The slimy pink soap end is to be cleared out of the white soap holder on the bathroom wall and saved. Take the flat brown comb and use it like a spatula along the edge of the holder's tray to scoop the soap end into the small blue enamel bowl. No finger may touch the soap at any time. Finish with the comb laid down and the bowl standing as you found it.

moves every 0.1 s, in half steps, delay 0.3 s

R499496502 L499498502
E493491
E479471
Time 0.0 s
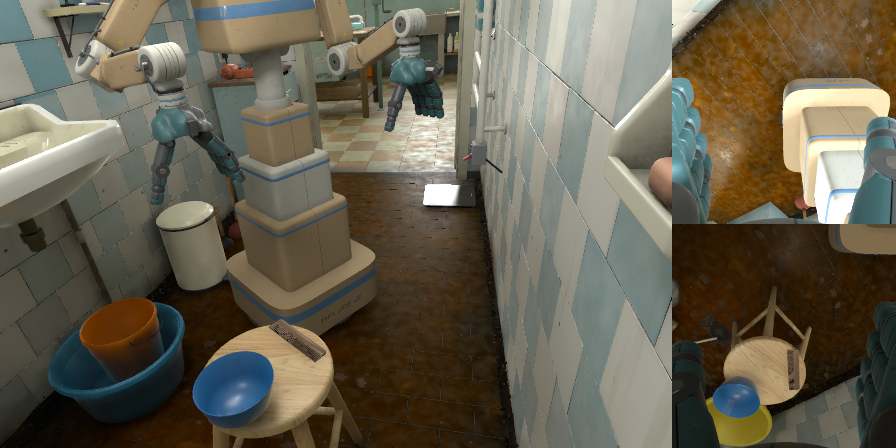C529 R411589477500600500576500565156t500404681i543593684m514593684r486593684l457593684e349527533 L552590576500600500424500435156t500597680i543407683m514407683r486407683l457407683e505550639

E465452
E462447
E472462
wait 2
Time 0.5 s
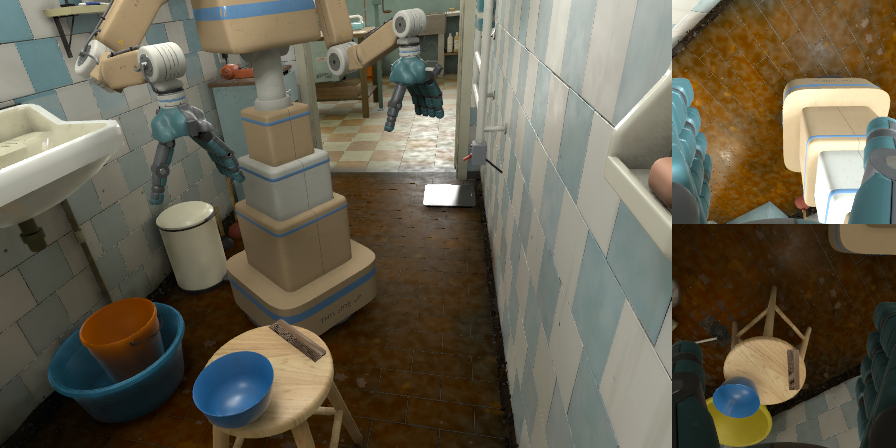C529 R411589477500600500576500565156t500404681i543593684m514593684r486593684l457593684e349527532 L552590576500600500424500435156t500597680i543407683m514407683r486407683l457407683e505550639

hold
hold
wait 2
R514502503499502496500t500503500i500497500m500497500r500497500l500497500
R528508502499504487500t500508500i500491500m500491500r500491500l500491500
R547514500499506479500t500511500i500488500m500488500r500488500l500488500
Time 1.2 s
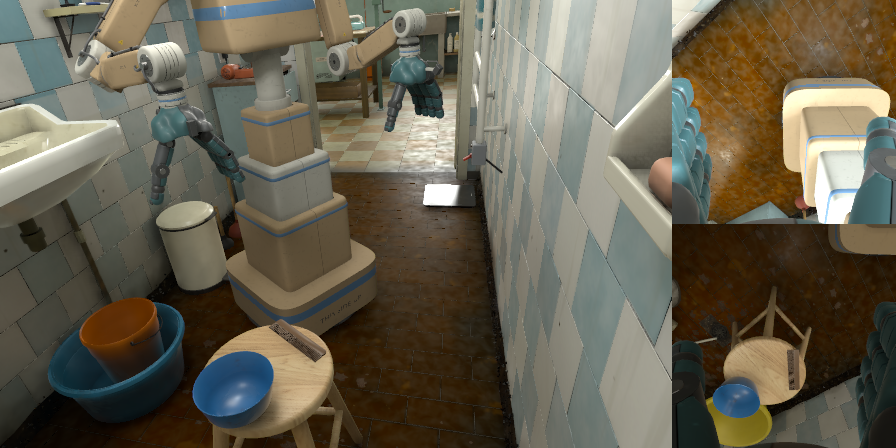C529 R411589477500600500576500565156t500404681i543593684m514593684r486593684l457593684e349527532 L552590576500600500424500435156t500597680i543407683m514407683r486407683l457407683e505550639

R564520498498510473500t500510500i500489500m500489500r500489500l500489500
R581522496497514467500t500510499i500489499m500489499r500489499l500489499
R592520494497516460500t500509499i500489500m500489500r500489500l500489500
R598516492495518458500t500509499i500489500m500489500r500489500l500489500
R599512490496522456500t500510499i500488500m500488500r500488500l500488500
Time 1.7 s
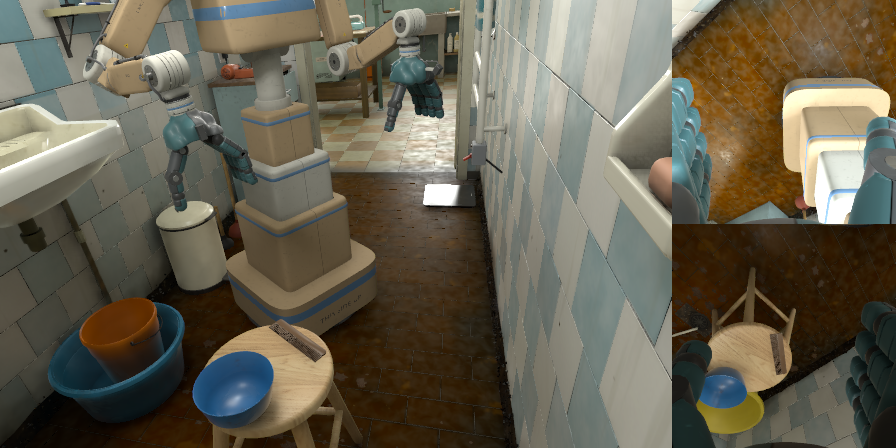C529 R423594476517599498579488561139t500415681i543580684m514580684r486580684l457580684e352530535 L552590576500600500424500435156t500597680i543407683m514407683r486407683l457407683e505550639

R597504487498526454500t500511500i500489500m500489500r500489500l500489500
R596500483497528452500t500511500i500489500m500489500r500489500l500489500
R593494478497530452500t500511500i500489500m500489500r500489500l500489500
R588490475497534452500t500511500i500489500m500489500r500489500l500489500
R578486473498536454500t500511500i500489500m500489500r500489500l500489500
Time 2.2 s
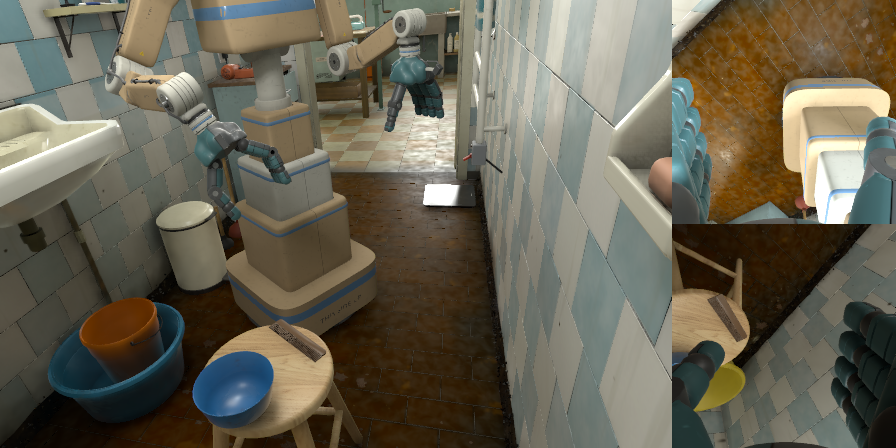C529 R450598473552585490578458545109t500428681i543563684m514563684r486563684l457563684e359538541 L552590576500600500424500435156t500597680i543407683m514407683r486407683l457407683e505550639

R568486472498538454500t500511500i500488500m500488500r500488500l500488500
R556484470500540457500t500511500i500489500m500489500r500489500l500489500
R546484467499540459500t500511500i500495500m500495500r500495500l500495500
R534486467501542461500t500512500i500496500m500496500r500496500l500496500
R524490468502544464500t500502500
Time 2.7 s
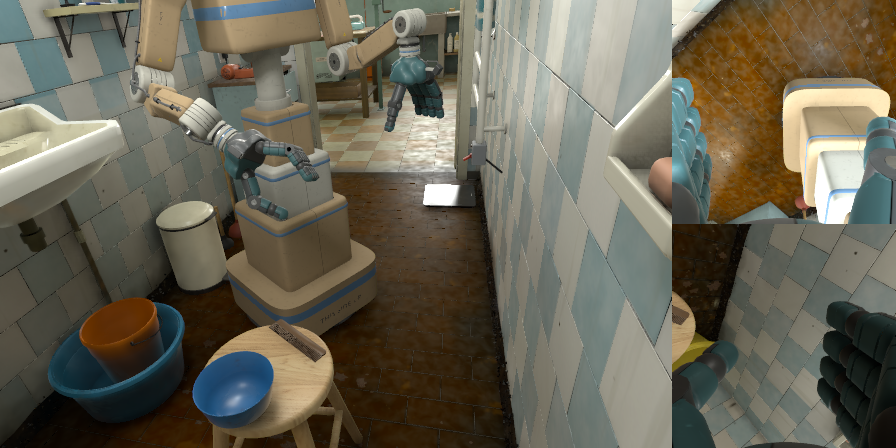C529 R471595464576557468565427522079t500442681i543547684m514547684r486547684l457547684e370545549 L552590576500600500424500435156t500597680i543407683m514407683r486407683l457407683e505550639

R512494472502546464500t500507499i500494499m500494499r500494499l500494499
R503500476502548466500t500504500i500499500m500499500r500499500l500499500
R492506480503550468500t500505499i500498499m500498499r500498499l500498499
R483512484504550472500t500511498i500497499m500497499r500497499l500497499
R477516493506548475500t500502500i500501500m500501500r500501500l500501500
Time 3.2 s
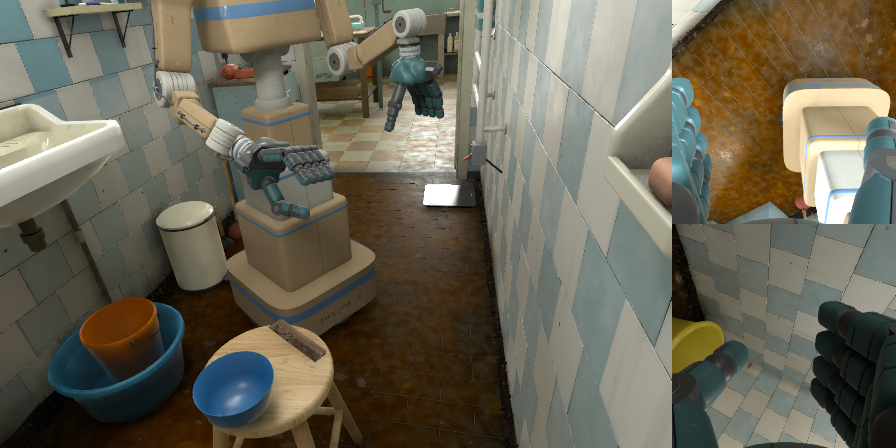C529 R479593455573532439539408499062t500452680i543540684m514540684r486540684l457540684e381550558 L552590576500600500424500435156t500597680i543407683m514407683r486407683l457407683e504550639

R476518499505544479500
R479516503503532486500
R485510503502520492500
R491506502 L500496502
R498500502500504498500
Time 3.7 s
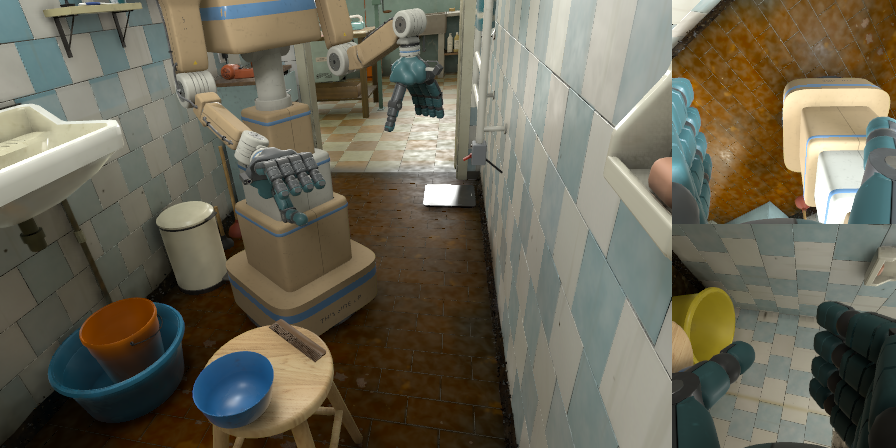C529 R474597451548521415513402483057t500457680i543540683m514540683r486540683l457540683e393552568 L552590576500600500424500435156t500597680i543407683m514407683r486407683l457407683e504550639

hold
R500496502
hold
hold
hold
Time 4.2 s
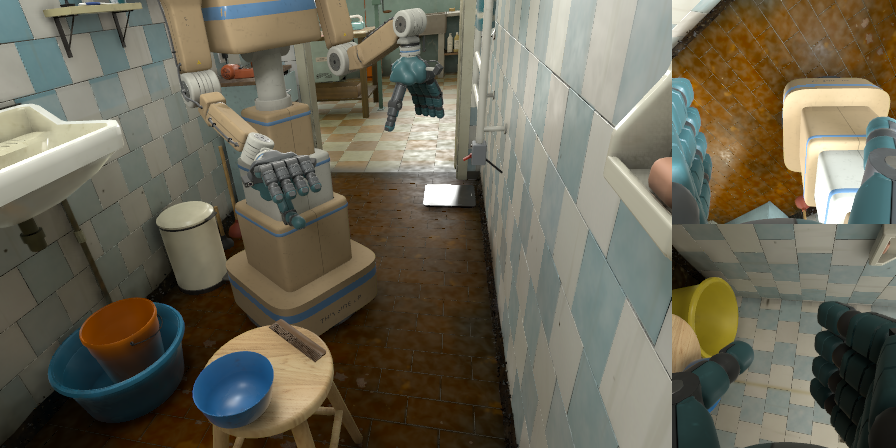C529 R472598452543520412509402482058t500456680i543541683m514541683r486541683l457541683e396552570 L552590576500600500424500435156t500597680i543407683m514407683r486407683l457407683e505550639

hold
R498496502
R497494503
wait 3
R500498502 L500500502
R500504502e503508495 L500506502e504506499
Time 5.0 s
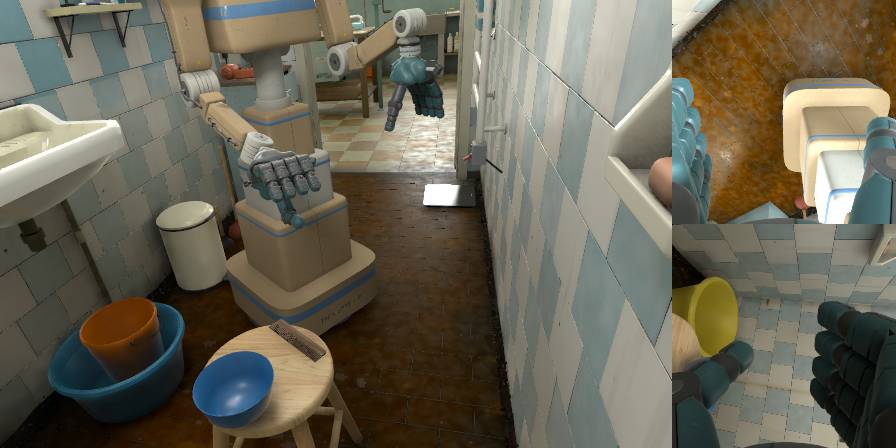C529 R472598452543520412509402482058t500456680i543541683m514541683r486541683l457541683e395552570 L552590576500600500424500435156t500597680i543407683m514407683r486407683l457407683e505550639

R500514502e501518494 L498514502e505516497
R500522502e501526494 L498522502e505526497
R498530500e501534494 L500528502e505532497
R498536500e501540494 L500536502e504538499
R500544502e503542495 L498546502e502542498
R500550502e506542493 L498552502e500542500
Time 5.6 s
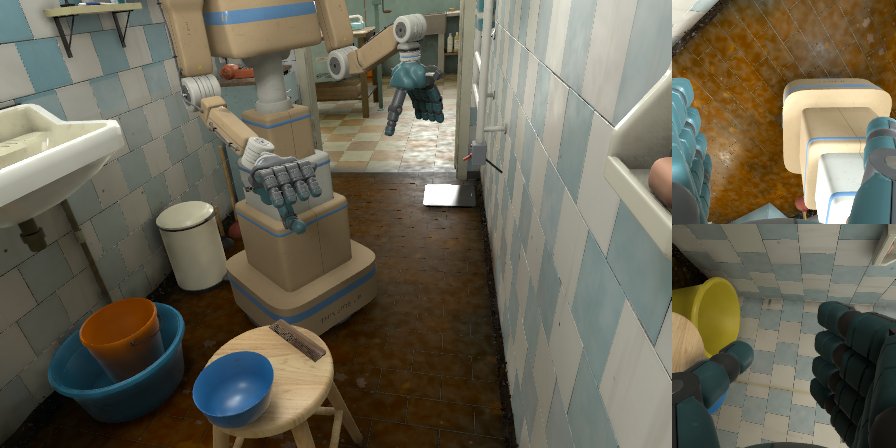C529 R472602452543521412509402482058t500456680i543541683m514541683r486541683l457541683e395555570 L552594576500600500424500435156t500597680i543407683m514407683r486407683l457407683e505554639

R500546502e504542493 L500546502e502542498
R498542502e501542494 L500540502e505542497
R500538502e501542496 L500538500e505542497
R498540502e501542496 L498540502e505542497
R500538502e503542497 L500540502e505542497
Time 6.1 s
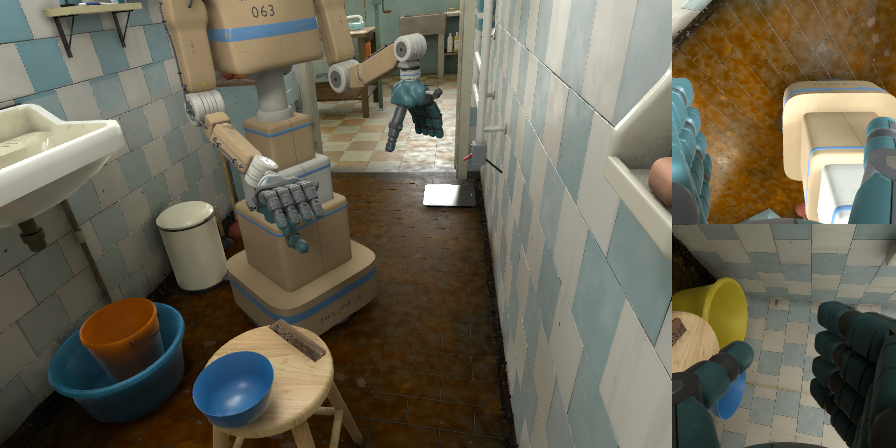C529 R472615452543520412509402482058t500456680i543541683m514541683r486541683l457541683e396566569 L552607577500600500424500435156t500597680i543407683m514407683r486407683l457407683e504565639

R500538502e501542496 L500538502e505542497
R500538502e501542496 L500538502e505542497
R500538502e501542496 L498536502e505542497
R498540502e501542494 L498540502e505542497
R500538500e501542494 L500540500e507542497
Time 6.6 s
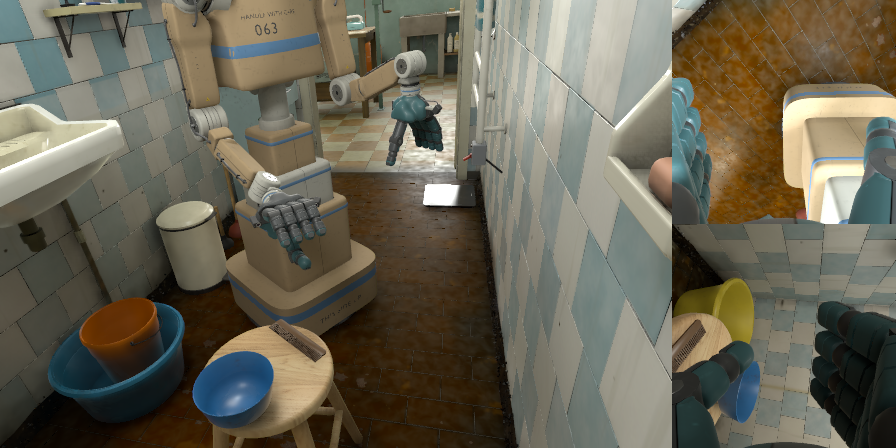C529 R472627452543520412509402482058t500456680i543541683m514541683r486541683l457541683e395578569 L552619577500600500424500435156t500597680i543407683m514407683r486407683l457407683e504577639

R500542500502500502500e501542494 L500542502e507542497
R500540502e501542496 L500538502e507542497
R498536502500500500500e500542498 L498538502e505542497
R498538502e501542496 L498538502500500500500e505542497
R498538502e501542496 L498538502e507542497
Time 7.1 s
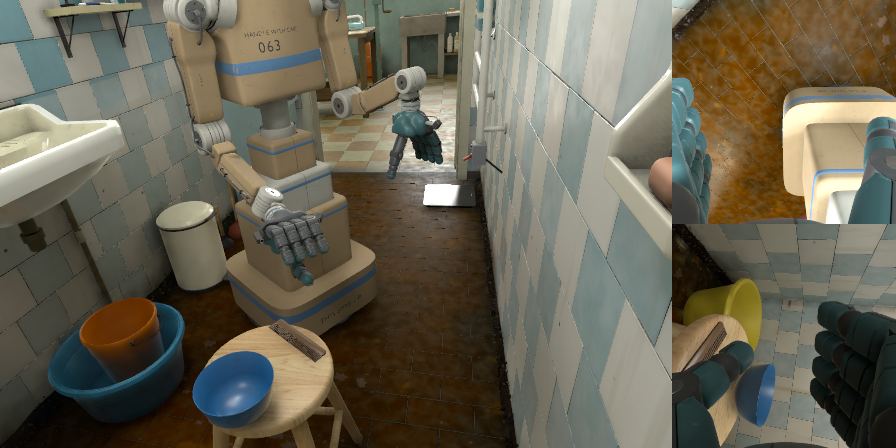C529 R472639452543522412510402481058t500456680i543541683m514541683r486541683l457541683e395589569 L552630577500600500424500435156t500597680i543407683m514407683r486407683l457407683e505588639

R500540502e501542496 L500538500e507542497
R500538502e501542496 L500540500e507542497
R500538502e501542496 L500540502e504542499
R500536502e501542496 L500538502e504542499
R500538500e501542494 L500540502e504542499
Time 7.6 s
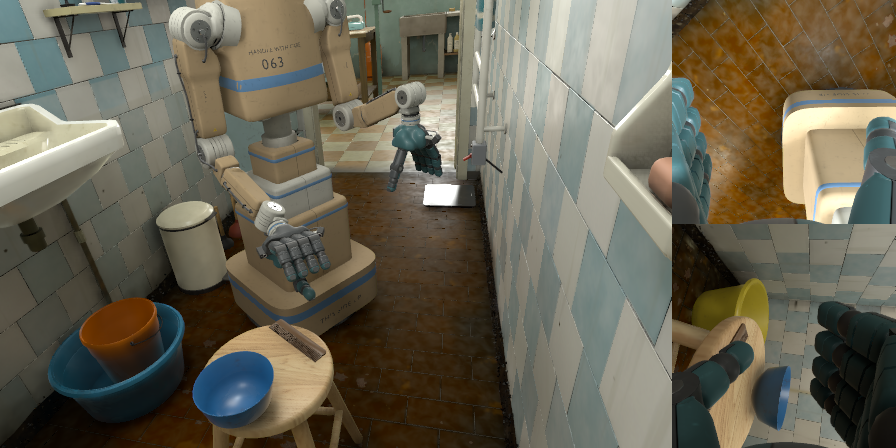C529 R472650452543521412510402481058t500456680i543541683m514541683r486541683l457541683e395601569 L552642577499600500424500435156t500597680i543407683m514407683r486407683l457407683e505600639

R498538500e501542494 L498540500e504542499
R498538502e501542496 L498540500e504542499
R500536502e501542496 L498540502e504542499
R500538500e501542494 L497546505502500502500e502544500
R500534500e501542496 L494548507e504544501
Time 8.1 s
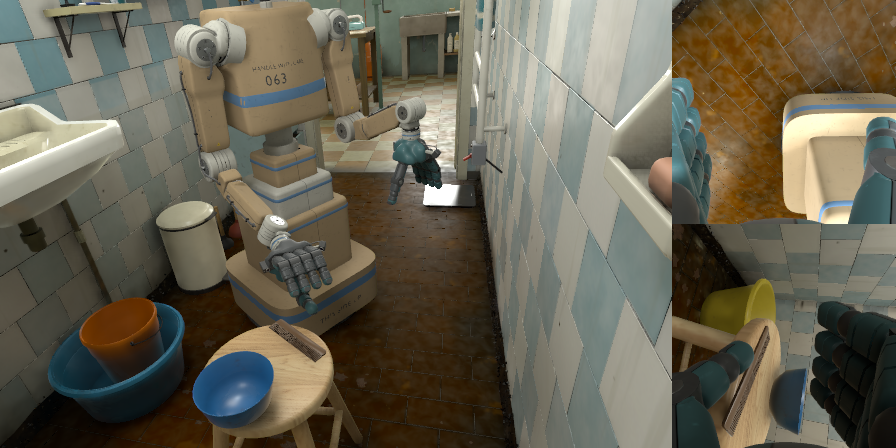C529 R472661452543521412510402481058t500456680i543541683m514541683r486541683l457541683e395612569 L552653577499600500424500435156t500597680i543407683m514407683r486407683l457407683e505611640

R500528500e498542498 L494542507502500502500e504544499
R500518500e500536500 L494532507502500502500e505538497
R500510500e500522498 L497520503502500500500e505524497
hold
L498500502
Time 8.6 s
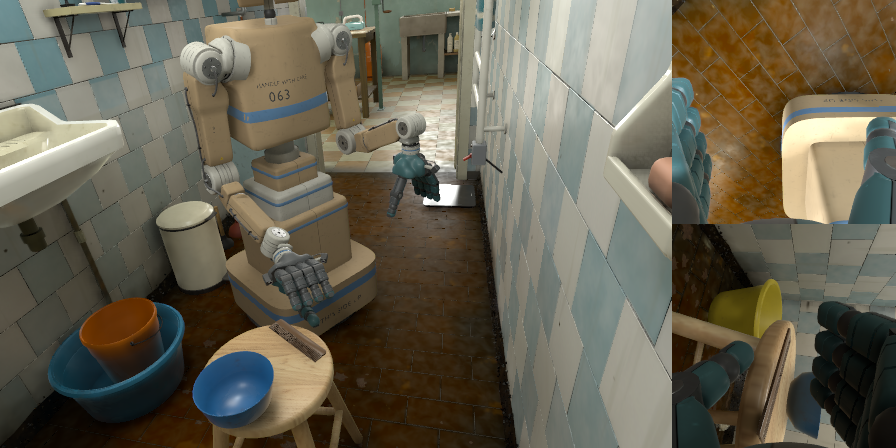C529 R472670452543521412510402481058t500456680i543541683m514541683r486541683l457541683e395623569 L551665578498600501424499435156t500597680i543407683m514407683r486407683l457407683e505623640

hold
hold
hold
R495506493498500500500
R489512483
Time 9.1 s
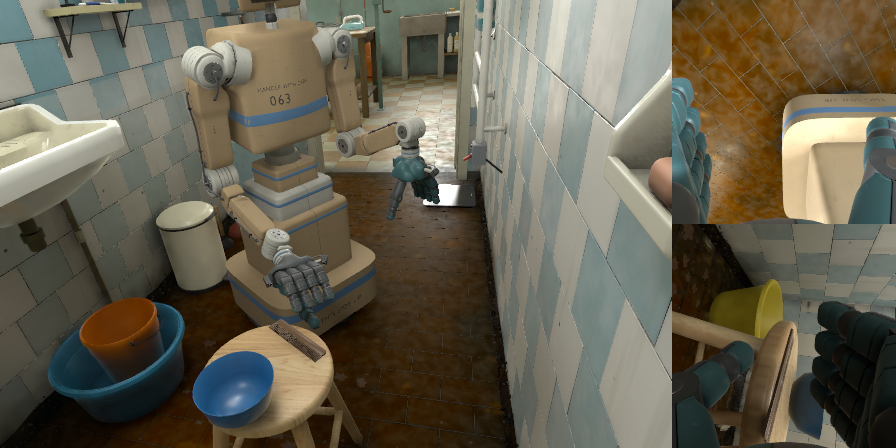C529 R472671452543521412510402481058t500456680i543541683m514541683r486541683l457541683e394626569 L551667578498600502424500434156t500597680i543407683m514407683r486407683l457407683e505626640

R479520467
R470522452
R462518442
R464510443
R472514459
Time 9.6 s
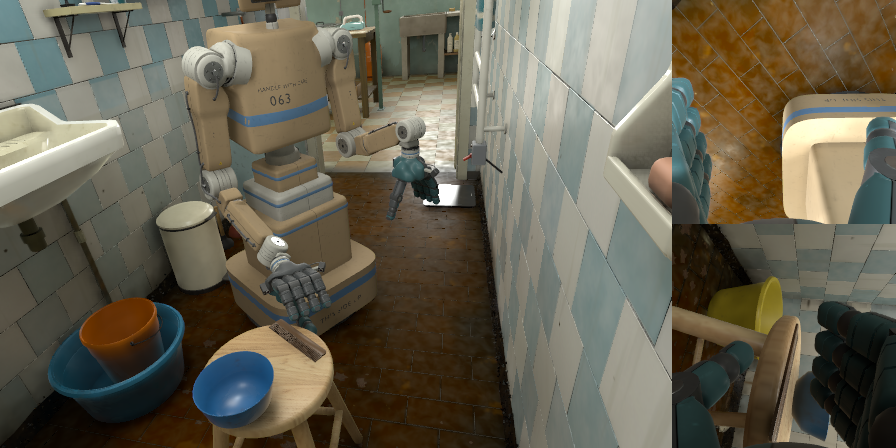C529 R469675446543520412509402482058t500456680i543541683m514541683r486541683l457541683e393626565 L551667578498600502424500434156t500597680i543407683m514407683r486407683l457407683e505626640

R486520480
R495520495
R500514500
R500510502
R500506502
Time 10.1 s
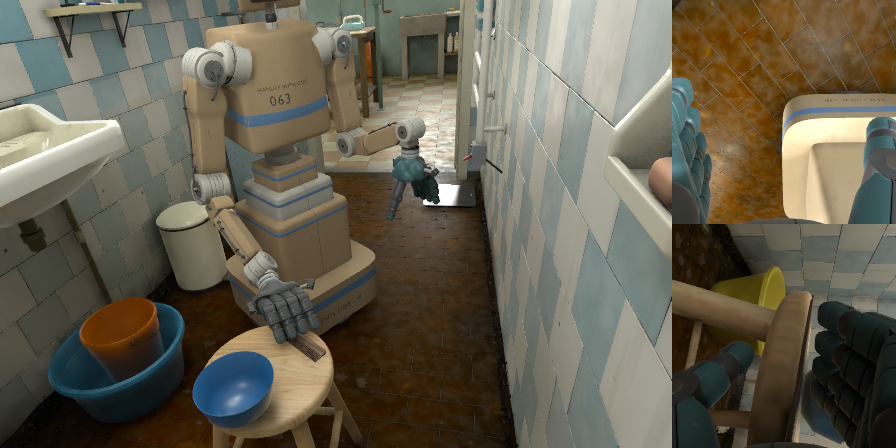C529 R462680435544520412509402482058t500456680i543541683m514541683r486541683l457541683e391625552 L551667578498600502424500434156t500597680i543407683m514407683r486407683l457407683e505626640

hold
hold
R500502502
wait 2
R493500505m500498500r500498500
R486500509
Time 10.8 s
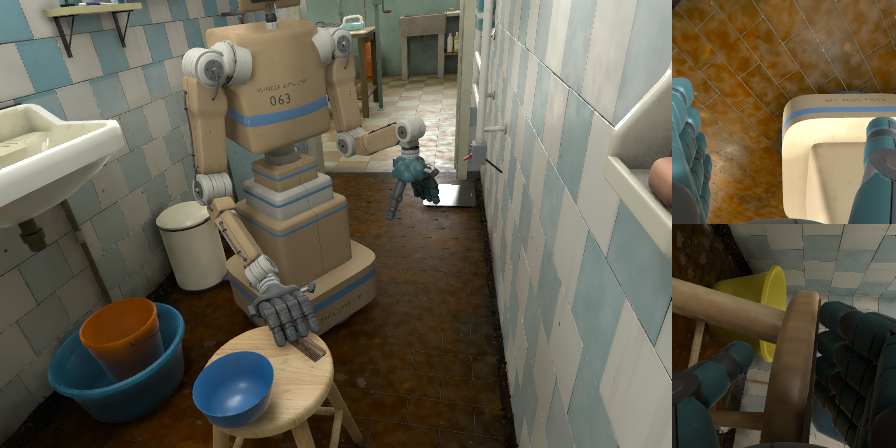C529 R462682435543520412509402483060t500456680i543542684m514542684r486542684l457542684e392625551 L551667578498600502424500434156t500597680i543407683m514407683r486407683l457407683e505626640

R476500515
R469500518
R467502519m500497500r500497500
R467500519
R465500521
R465500521
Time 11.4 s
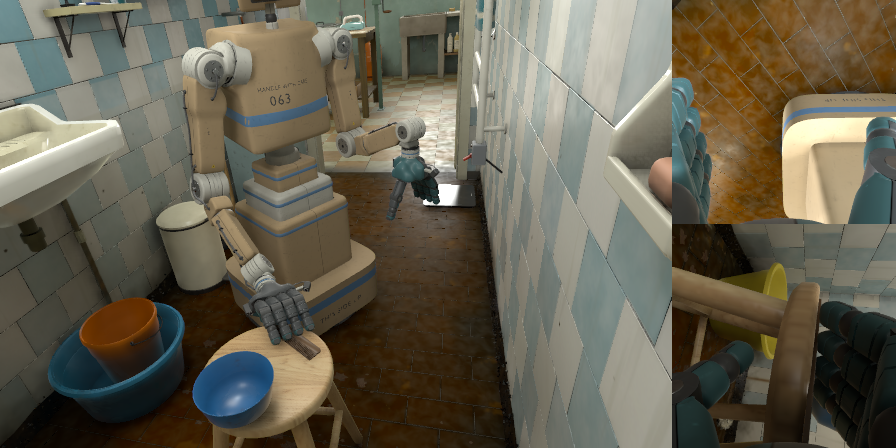C529 R458682438543520412509402482060t500456680i543542684m514542684r486542684l457542684e389624553 L551667578498600502424500434156t500597680i543407683m514407683r486407683l457407683e505626640

R467502521m500497499r500497499
R469502520
R474502517m500496499r500496499
R479502512
R488502508
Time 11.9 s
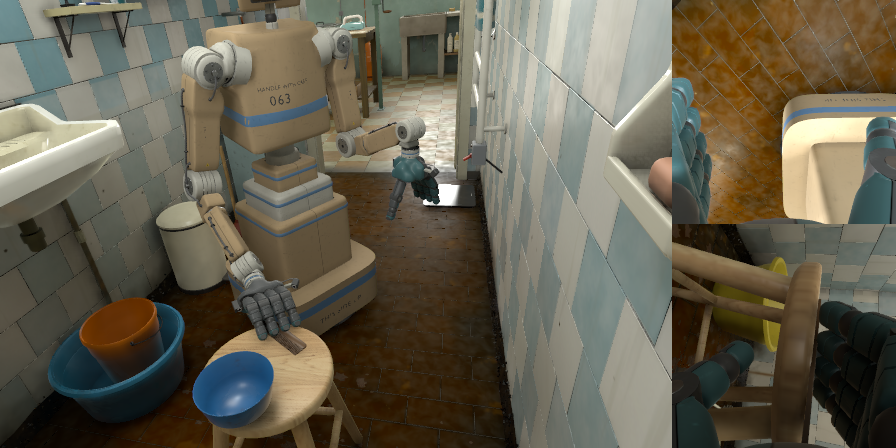C529 R450682442544520412509402482060t500456680i543542684m514542684r486542684l457542684e382623558 L551667578498600502424500434156t500597680i543407683m514407683r486407683l457407683e505626640

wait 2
R497502503
R497500503t500503500i500497500m500498500r500498500l500497500
R497490503t500508500i500492500m500499500r500499500l500492500
R492482506500500498500t500512500i500488500m500499500r500499500l500488500
R482480516491498494500t500512500i500488500m500501500r500501500l500488500
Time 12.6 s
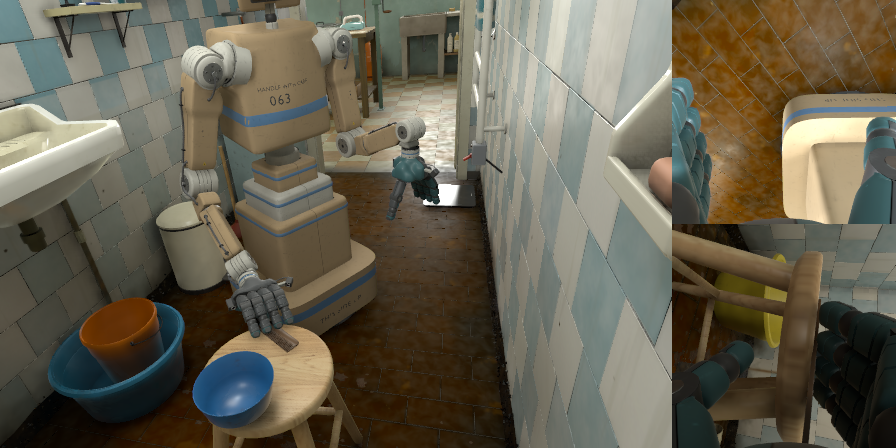C529 R446682444544520412509402483060t500456680i543542684m514542684r486542684l457542684e379623560 L551667578498600502424500435156t500597680i543407683m514407683r486407683l457407683e505626640

R471480526480496489500t500505500i500488500l500488500
R463484537474494488500t500505500
R460486540471494485500t500502500i500499500m500499500r500499500l500499500
R463488539473494486500t500508498i500496499m500496499r500496499l500496499
R470488532476494486500t500503500i500495500m500495500r500495500l500495500
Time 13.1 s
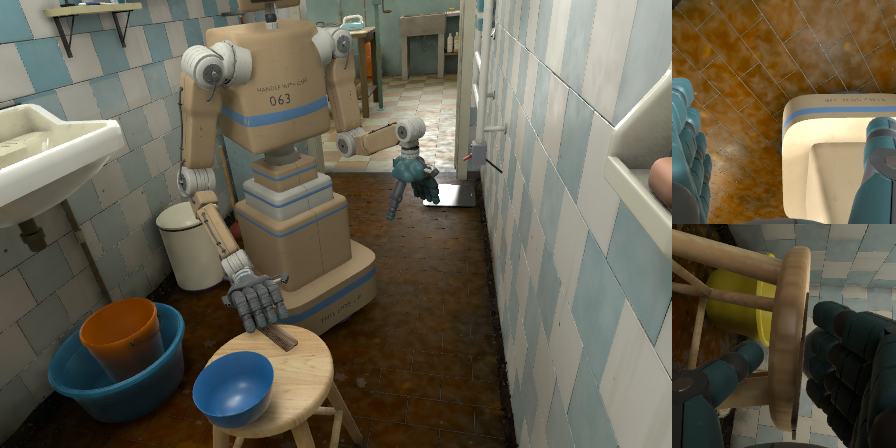C529 R442678447545513412505401489043t500467680i543536684m514536684r486536684l457536684e376622563 L551667578498600502424500435156t500597680i543407683m514407683r486407683l457407683e505626640

R479490520482496490500i500495500m500495500r500495500l500495500
R490492508489498493500i500496500m500496500r500496500l500496500
Ri500495500m500495500r500495500l500495500
R500494500498500500500t500506498i500498499m500498499r500498499l500498499
Rt500500501i500498500m500498500r500498500l500498500
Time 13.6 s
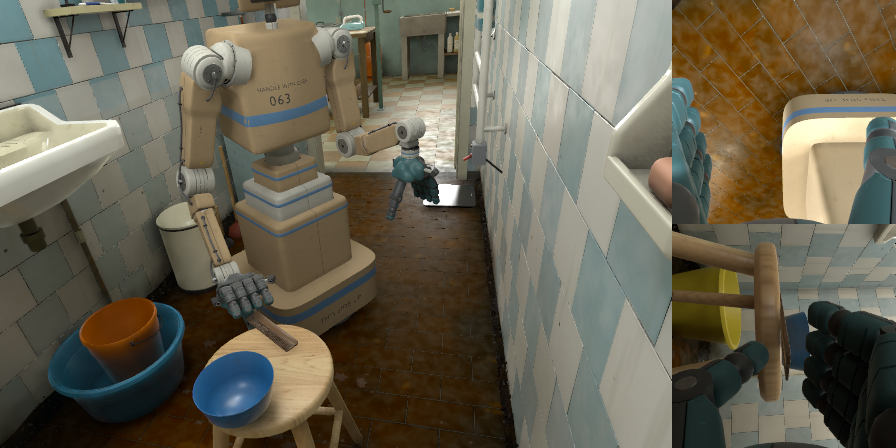C529 R433676456550488414494401510034t500471680i543531683m514531683r486531683l457531683e376622562 L551667578498600502424500434156t500597680i543407683m514407683r486407683l457407683e505626640

R500496502t500503499
Rt500500501
R500496498t500504500i500496500m500496500r500496500l500496500
R501496496i500495500m500495500r500495500l500495500
Rt500504500
R500496500t500504500i500496500m500496500r500496500l500496500
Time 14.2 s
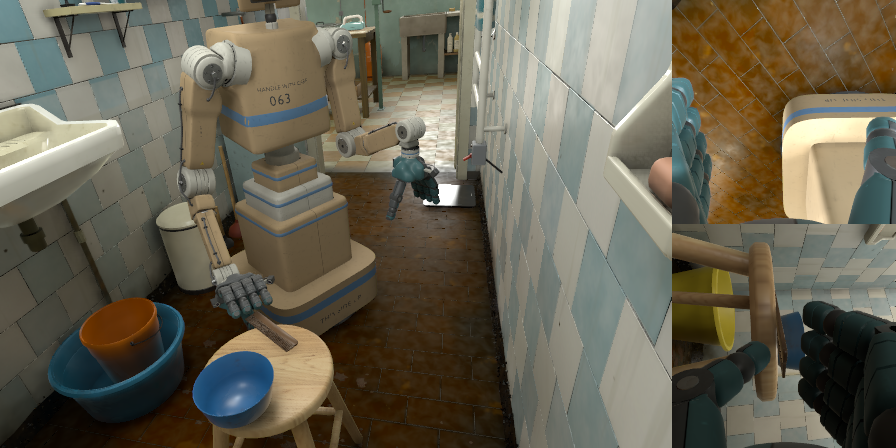C529 R433675456550486415493401512028t500473680i543527683m514527683r486527683l457527683e377622562 L551667578498600502424500435156t500597680i543407683m514407683r486407683l457407683e505626640

Rt500504500i500496500m500496500r500496500l500496500
Rt500504500i500496500m500496500r500496500l500496500
Rt500504500i500496500m500496500r500496500l500496500
Rt500504500i500496500m500496500r500496500l500496500
Rt500504500i500496500m500496500r500496500l500496500
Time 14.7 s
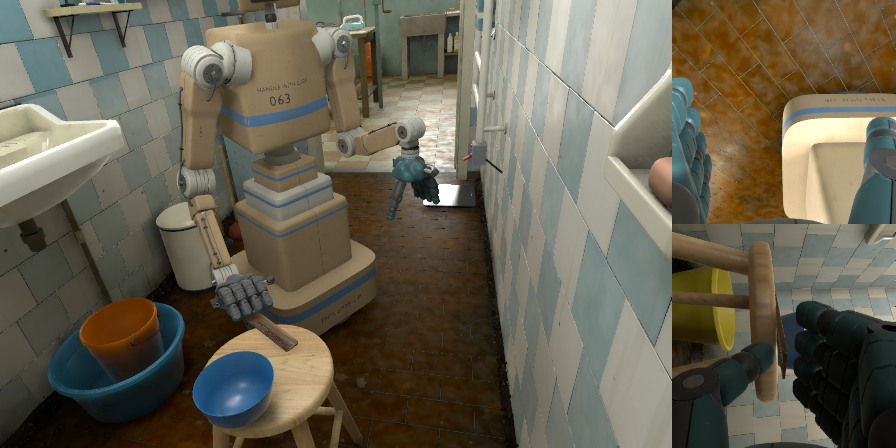C529 R433675455550486415493401512016t500478680i543520683m514520683r486520683l457520683e377622561 L551667578498600502424500434156t500597680i543407683m514407683r486407683l457407683e505626640

Rt500504500i500496500m500496500r500496500l500496500
Rt500504500i500496500m500496500r500496500l500496500
Rt500504500i500496500m500496500r500496500l500496500
Rt500504500i500496500m500496500r500496500l500496500
Rt500504500i500496500m500496500r500496500l500496500
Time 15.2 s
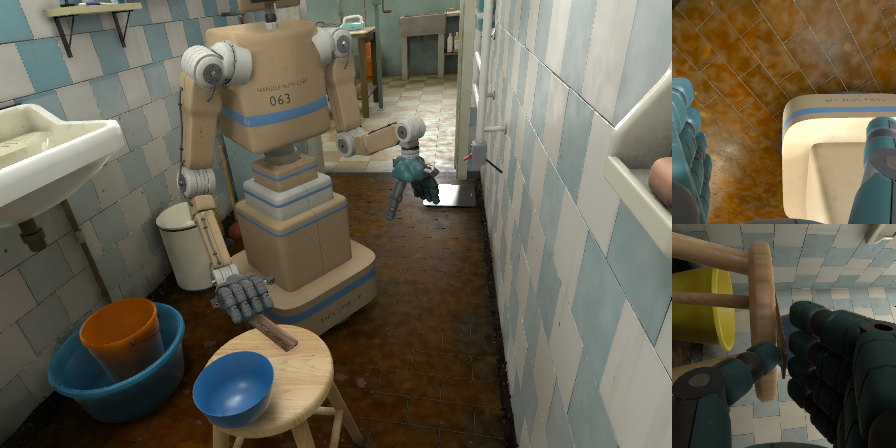C529 R433675455550486415493401512006t500483680i543515683m514515683r486515683l457515683e377622561 L551667578498600502424500434156t500597680i543407683m514407683r486407683l457407683e505626640

R500494502t500499500i500495500m500501500r500501500l500495500
R500482502t500504498i500499499m500499499r500499499l500499499
R500466500t500511495i500497498m500497498r500497498l500497498
R500438500t500518492i500494497m500494497r500494497l500494497
R500414502t500518492i500493497m500493497r500493497l500493497
R500400502t500516492
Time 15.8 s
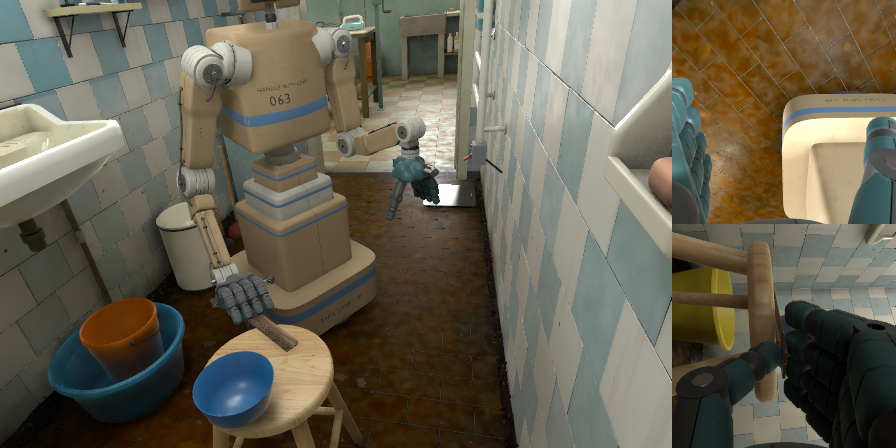C529 R433674455550486415493401512001t500484680i543511684m514511684r486511684l457511684e376622562 L551667578498600502424500434156t500597680i543407683m514407683r486407683l457407683e505626640

R500404502
R502426502
R502454502t500515493
R500476502
hold
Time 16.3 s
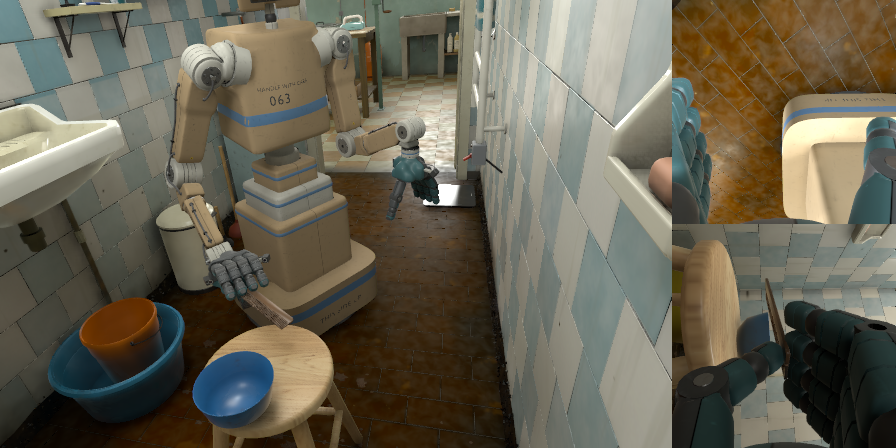C529 R433653455550487414493401511000t500487679i543511683m514511683r486511683l457511683e364617571 L551667578498600502424500434156t500597680i543407683m514407683r486407683l457407683e505626640

hold
hold
hold
hold
Rt500518491i500505500m500505500r500505500l500505500
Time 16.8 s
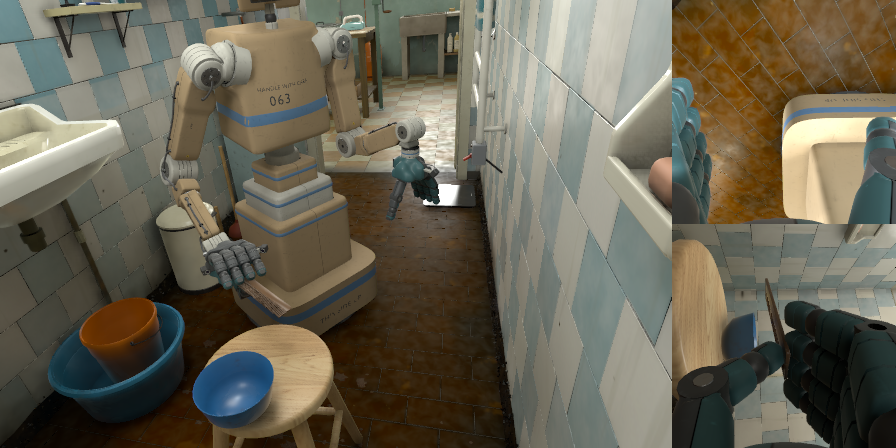C529 R433648455550486415493401512000t500487679i543511683m514511683r486511683l457511683e361615572 L551667578498600502424500435156t500597680i543407683m514407683r486407683l457407683e505626640

Ri500505499m500505499r500505499l500505499
Ri500505499m500505499r500505499l500505499
Ri500503499m500503499r500503499l500503499
Rt500513492i500499499m500499499r500499499l500499499
Rt500513492i500494499m500494499r500494499l500494499
hold
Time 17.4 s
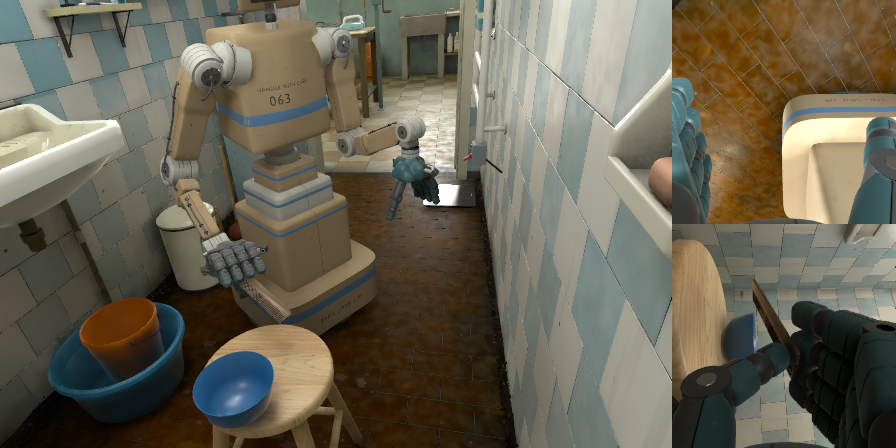C529 R433648455550486415493401512000t500493677i543518683m514518683r486518683l457518683e361615572 L551667578498600502424500435156t500597680i543407683m514407683r486407683l457407683e505626640

hold
Rt500513492i500493499m500493499r500493499l500493499
Rt500514491
Rt500515491i500493499m500493499r500493499l500493499
Ri500492498m500492498r500492498l500492498
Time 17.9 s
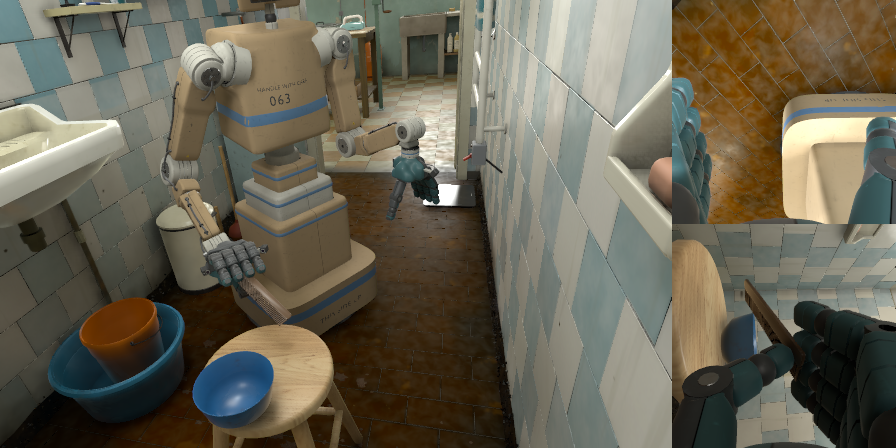C529 R433648455550486415493401512000t500496675i543519684m514519684r486519684l457519684e361615572 L551667578498600502424500434156t500597680i543407683m514407683r486407683l457407683e505626640

R502496500t500516490i500490497m500490497r500490497l500490497
R510494494500498500500i500489496m500489496r500489496l500489496
R522488484500496500500
R544482471500492500500
R565476457500488500500
R580470444500486502500i500496498m500496498r500496498l500496498
R590466436502484502500i500494497m500494497r500494497l500494497
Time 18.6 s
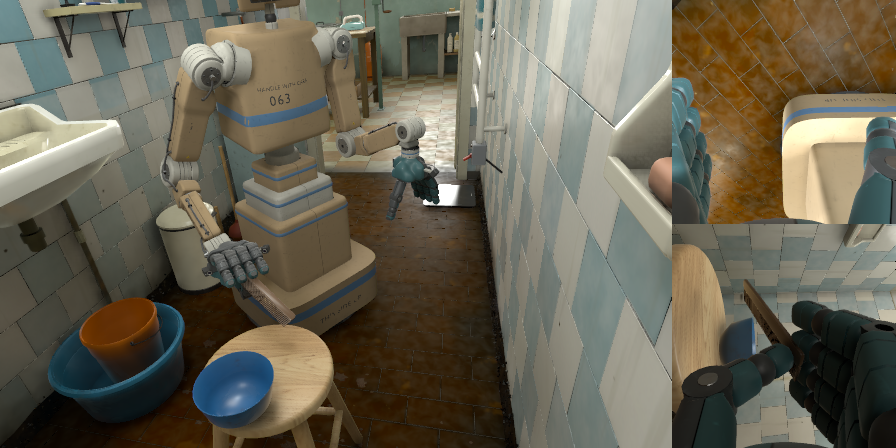C529 R436647453552486416492401512000t500495675i543517684m514517684r486517684l457517684e362616570 L551667578498600502424500434156t500597680i543407683m514407683r486407683l457407683e505626640

R591464434502486500500i500493497m500493497r500493497l500493497
R588460436502486500500i500490496m500490496r500490496l500490496
R584454437502488502500i500489496m500489496r500489496l500489496
R580446436501490504500
R574440437501492504500
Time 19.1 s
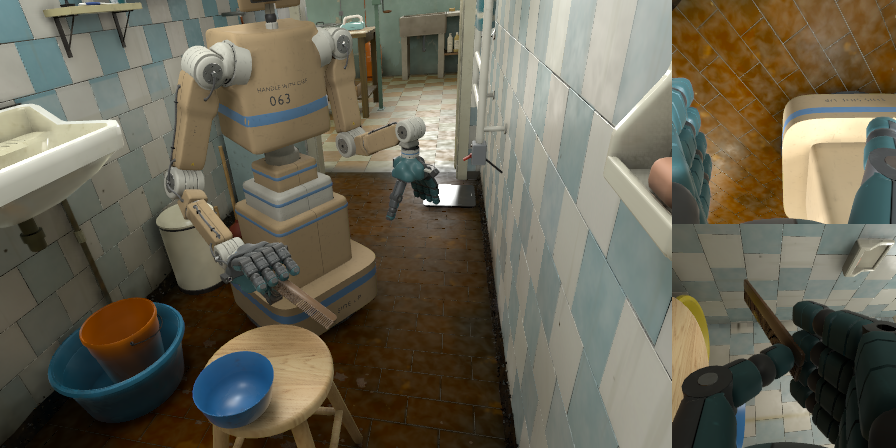C529 R459639437562486423491401511000t500496674i543518684m514518684r486518684l457518684e371619553 L551667578498600502424500435156t500597680i543407683m514407683r486407683l457407683e505626640

R569436438501494504500
R566432437
R564426435499498504500
R559420438
R553418440500502502500
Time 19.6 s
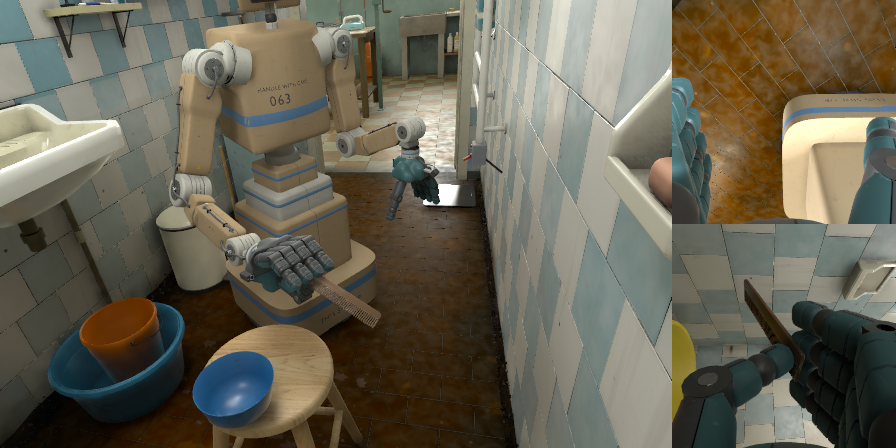C529 R480625419568489428493401509000t500496674i543518684m514518684r486518684l457518684e382618533 L551667578498600502424500434156t500597680i543407683m514407683r486407683l457407683e505626640

R548412441500504502500
R543412444498504502500
R532426458498504502500
R518446473500504500500
R511456480500506500500
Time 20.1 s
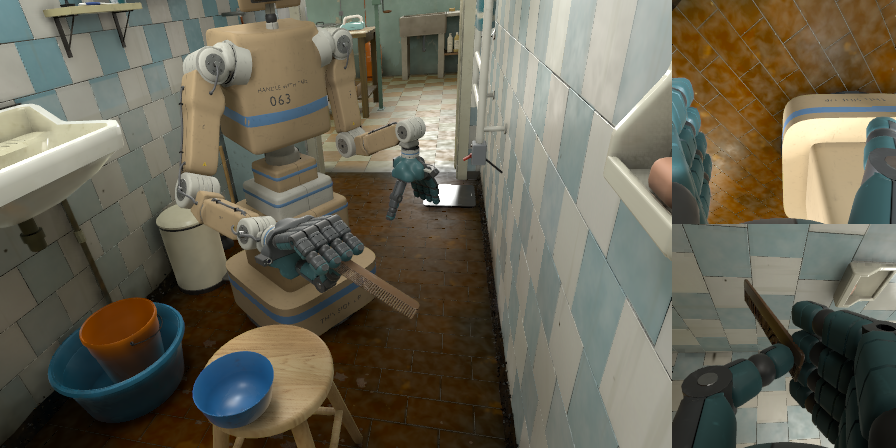C529 R495604402568489428496401510000t500496674i543518684m514518684r486518684l457518684e395612515 L551667578498600502424500434156t500597680i543407683m514407683r486407683l457407683e505626640

R512456482
R515446477498506498500
R519424463497508497500
R523400454497508497500
R520390455498510498500
